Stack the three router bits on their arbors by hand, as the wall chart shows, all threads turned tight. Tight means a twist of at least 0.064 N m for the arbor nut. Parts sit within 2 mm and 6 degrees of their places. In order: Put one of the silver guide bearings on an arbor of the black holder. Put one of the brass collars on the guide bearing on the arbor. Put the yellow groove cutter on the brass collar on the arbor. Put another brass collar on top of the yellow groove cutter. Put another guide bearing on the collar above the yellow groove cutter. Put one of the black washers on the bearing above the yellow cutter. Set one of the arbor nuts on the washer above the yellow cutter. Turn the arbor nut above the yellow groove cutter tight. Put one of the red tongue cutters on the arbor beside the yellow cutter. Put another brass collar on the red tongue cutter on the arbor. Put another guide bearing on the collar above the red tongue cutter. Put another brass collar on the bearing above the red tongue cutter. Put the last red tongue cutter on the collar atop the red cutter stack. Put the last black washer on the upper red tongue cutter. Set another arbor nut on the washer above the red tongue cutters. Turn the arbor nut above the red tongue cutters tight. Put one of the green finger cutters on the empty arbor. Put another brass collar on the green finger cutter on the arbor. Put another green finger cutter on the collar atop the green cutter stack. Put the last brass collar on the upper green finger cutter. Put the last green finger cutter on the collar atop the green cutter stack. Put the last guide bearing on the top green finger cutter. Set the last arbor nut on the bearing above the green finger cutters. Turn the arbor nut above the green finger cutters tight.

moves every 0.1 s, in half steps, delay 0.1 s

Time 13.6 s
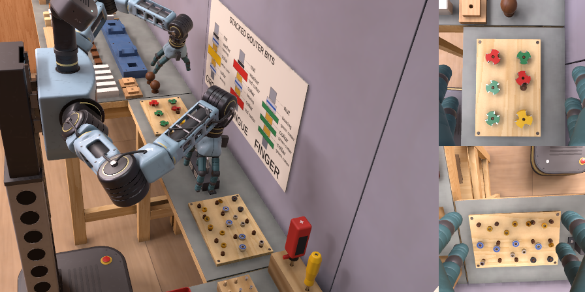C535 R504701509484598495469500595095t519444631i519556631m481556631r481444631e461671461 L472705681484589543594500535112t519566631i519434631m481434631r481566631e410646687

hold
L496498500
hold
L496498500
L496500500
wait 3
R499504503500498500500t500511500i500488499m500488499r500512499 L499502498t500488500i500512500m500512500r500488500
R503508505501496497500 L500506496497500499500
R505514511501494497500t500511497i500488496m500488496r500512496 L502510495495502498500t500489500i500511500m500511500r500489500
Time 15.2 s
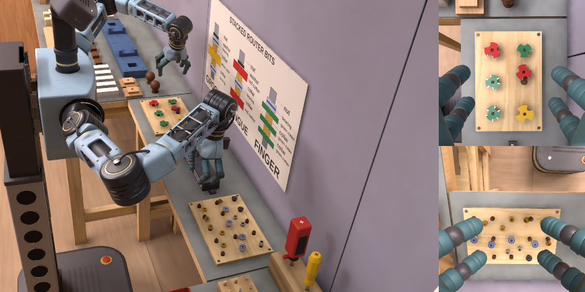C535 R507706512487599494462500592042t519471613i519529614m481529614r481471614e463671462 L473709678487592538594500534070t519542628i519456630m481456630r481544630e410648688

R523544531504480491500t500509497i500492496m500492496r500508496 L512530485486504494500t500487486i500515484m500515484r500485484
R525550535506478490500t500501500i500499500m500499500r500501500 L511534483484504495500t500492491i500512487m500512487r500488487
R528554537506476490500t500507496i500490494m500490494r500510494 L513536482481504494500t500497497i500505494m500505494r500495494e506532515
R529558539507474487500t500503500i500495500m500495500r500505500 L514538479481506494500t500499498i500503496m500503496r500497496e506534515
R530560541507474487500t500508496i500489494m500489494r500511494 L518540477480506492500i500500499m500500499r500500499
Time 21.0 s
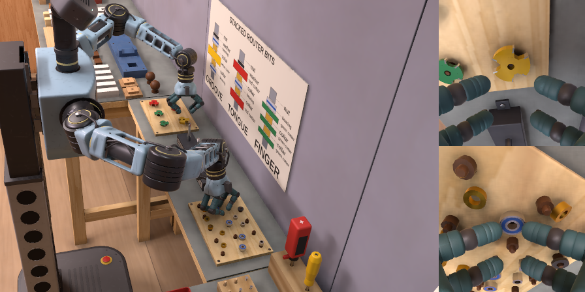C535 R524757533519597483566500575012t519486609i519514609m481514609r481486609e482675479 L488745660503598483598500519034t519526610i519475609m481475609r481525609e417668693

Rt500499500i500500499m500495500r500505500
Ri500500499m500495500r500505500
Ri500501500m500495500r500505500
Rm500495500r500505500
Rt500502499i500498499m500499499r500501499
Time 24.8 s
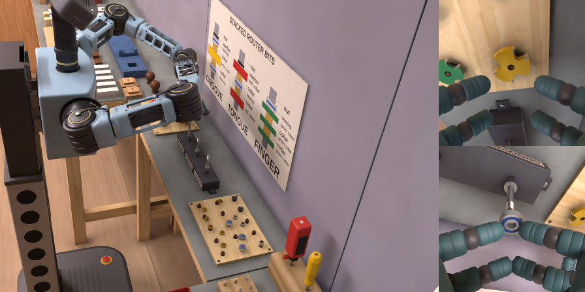C535 R498729627520596517435500576011t519486609i519513610m481507608r481494608e490665541 L488745660503598483598500519034t519526610i519475609m481475609r481525609e417668693

R500498496
hold
hold
hold
R498508496498500501500
R500516496496502502500
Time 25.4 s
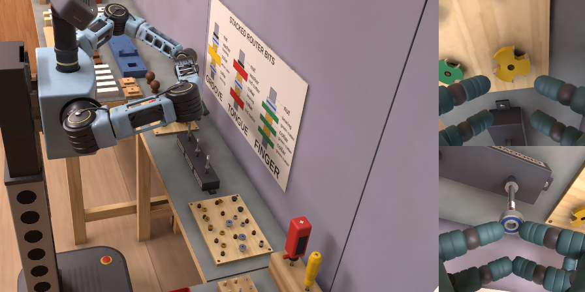C535 R498729626520596517435500576011t519486609i519513609m481507608r481494608e490665541 L488745660503598483598500519034t519526610i519475609m481475609r481525609e417668693

R500520496496510502500
R502518495498520501500
R502514495500526500500
R501510493500526500500
R500508496500518500500t500503498i500496498m500498499
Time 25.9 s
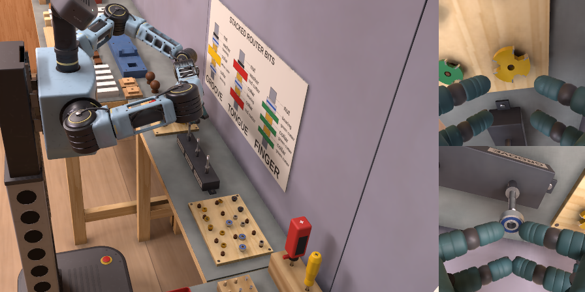C535 R499732626521597513444501583011t519486609i519513609m481507608r481494608e490667543 L488745660503598483598500519034t519526610i519475609m481475609r481525609e417668693

R500506496i500495498m500497498r500503498
Rt500504498
Rt500504497i500494497m500496497r500504497
Rt500505497i500493496
Rm500495497r500505497
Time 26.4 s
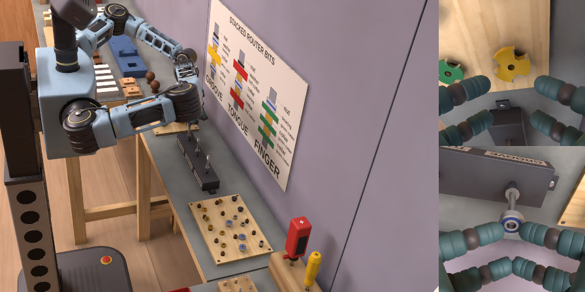C535 R499733626521597511449501586011t519486609i519513609m481506608r481494608e489667544 L488745660503598483598500519034t519526610i519475609m481475609r481525609e417668693

R500510496500506500500t500508495i500488492m500491493r500509493
R499520494500518500500t500512491i500482486m500485487r500515487
R500526491500534500500t500514489i500480483m500484484r500516484e495502512
R502530490502550499500
R503528487502562499500
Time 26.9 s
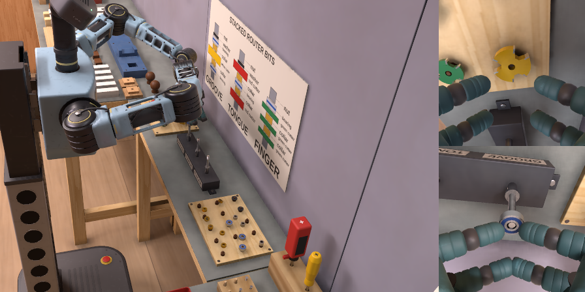C535 R499734625522597509460501592011t519487608i519514608m481505607r481495607e489667545 L488745660503598483598500519034t519526610i519475609m481475609r481525609e417668693

R502524486502568499500i500479482
R501522484500570500500
R499524485499572498500
R499522485499572498500e490506523
R497520486499572498500
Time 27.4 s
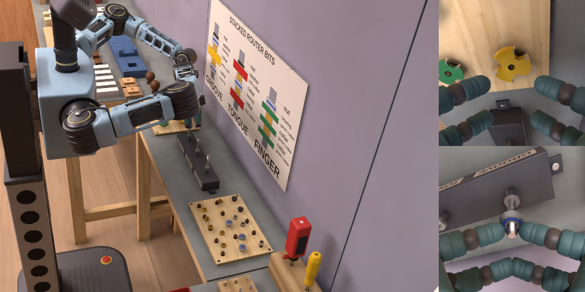C535 R499737622523597497510500600011t519487608i519514608m481505607r481495607e487668549 L488745660503598483598500519034t519526610i519475609m481475609r481525609e417668693

R498518487499558498500
R497514490499536498500
hold
hold
hold
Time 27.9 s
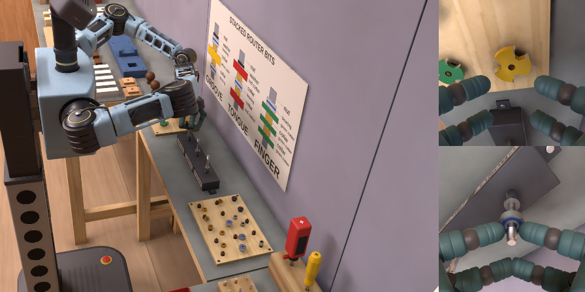C535 R499738621521597490540501592011t519487608i519514608m481505607r481495607e486668551 L488745660503598483598500519034t519526610i519475609m481475609r481525609e417668693

R498524496499510498500
R497536495499520498500
R497546495499528498500
R496546493499530498500
R496542493499530498500
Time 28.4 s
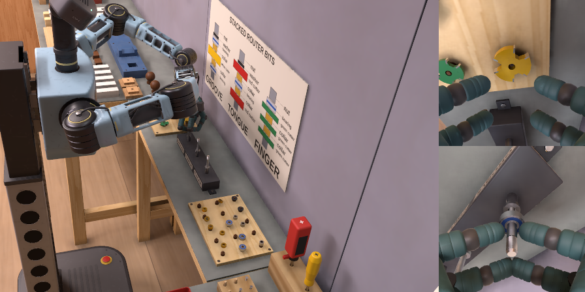C535 R499742620520597488551500586011t519487608i519513608m481505607r481495607e486671553 L488745660503598483598500519034t519526610i519475609m481475609r481525609e417668693

R496534493499532498500
R496526493499534498500
R495520491497536499500e493510513
R496510493497530499500e493502513
R497498495497522499500
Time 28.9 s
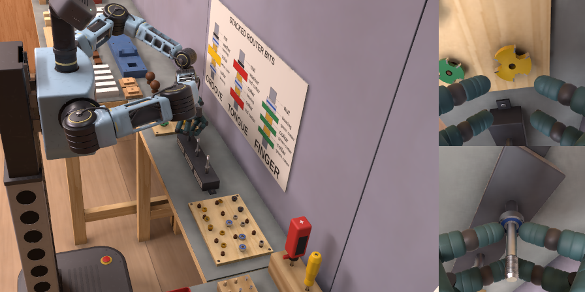C535 R498745619516597484570500572011t519487608i519513608m481505607r481495607e485673554 L488745660503598483598500519034t519526610i519475609m481475609r481525609e417668693

R498496496
hold
R498498496
R498498496499502498500
hold
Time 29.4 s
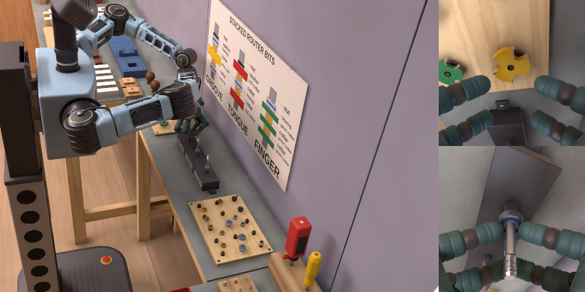C535 R498745619515597482575501567010t519486609i519513609m481505607r481495607e485672555 L488745660503598483598500519034t519526610i519475609m481475609r481525609e417668693

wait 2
R498498496t500508495i500489492m500491493r500509493
Rt500499500i500500499m500499500r500499500
R498496496t500498500i500502500m500502500r500498500
R498492496t500495500i500505500m500504500r500496500
R498482496i500505500m500506499r500495499
R498468496t500498500i500503500m500509500r500491500
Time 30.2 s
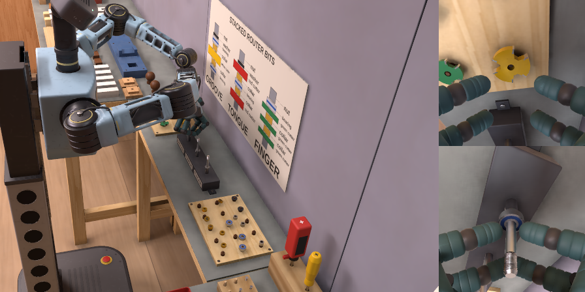C535 R498744619516597481575500566016t519483609i519516609m481508608r481492607e485671554 L488745660503598483598500519034t519526610i519475609m481475609r481525609e417668693

R499448498m500508501r500492501
R500432496
R502428490500498500500m500503501r500497501
R503436480500496500500m500502501r500498501
R506458459501490502500e515472459
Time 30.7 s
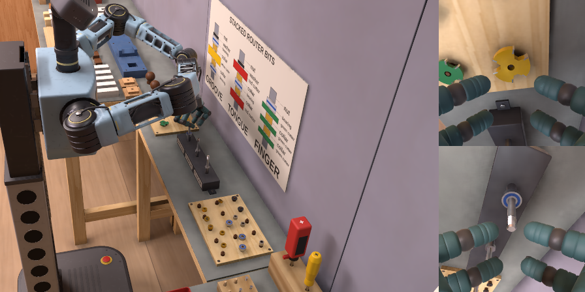C535 R498732618516597482575500567019t519482609i519517609m481516608r481483608e485666552 L488745660503598483598500519034t519526610i519475609m481475609r481525609e417668693

R512480435501486502500e523476436
R519496407501480502500e532480409
R525504386501476502500e533486389
R529508368501472502500e529492368
R529510359502470504500e520498355
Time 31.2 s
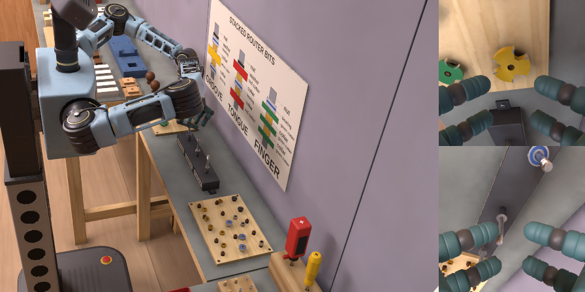C535 R502729602517597485565500576019t519482609i519517609m481517609r481483609e491661531 L488745660503598483598500519034t519526610i519475609m481475609r481525609e417668693

R531510354502468504500e507502348
R530510352500468504500
R529514355499468503500
R528520357499470503500
R527538365499470503500
